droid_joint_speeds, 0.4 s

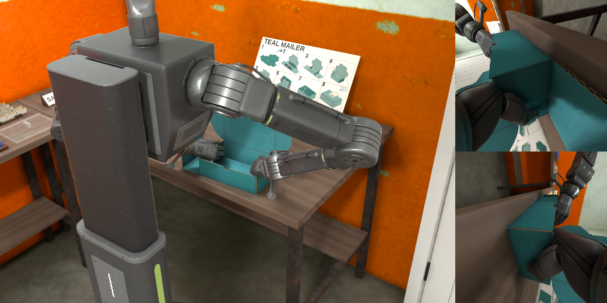R joints 54 52 -112 114 -35 -26 37, 396 -104 28, 69 4 -72, -4 100 2, 4, tips 6 33 101, 17 49 103, 3 50 103, -10 51 102, -23 52 91. L joints -3 41 -48 111 -26 -20 -15, 416 105 32, 86 10 -51, -11 99 1, 0, tips 12 -33 103, 18 -43 105, 4 -44 104, -10 -44 102, -24 -41 92. Torso joints 767. Base. Camera -688 -763 879, 69 51 -51, 58 -81 -3

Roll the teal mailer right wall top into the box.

[0.00, -0.05, -0.03, -0.01, 0.06, -0.13, -0.06, 1.00, -0.002, -0.016, 0.013, 0.001, 0.011, 0.006, -0.001, 0.004, 0.003, 0.000, 0.000, 0.000, 0.000, 0.000, 0.000, 0.00, 0.00, 0.00, 0.00, 0.00, 0.00, 0.00, 1.00, 0.000, 0.000, 0.000, 0.000, 0.000, 0.000, 0.000, 0.000, 0.000, 0.000, 0.000, 0.000, 0.000, 0.000, 0.000, 0.000, 0.000, 0.000, 0.000]
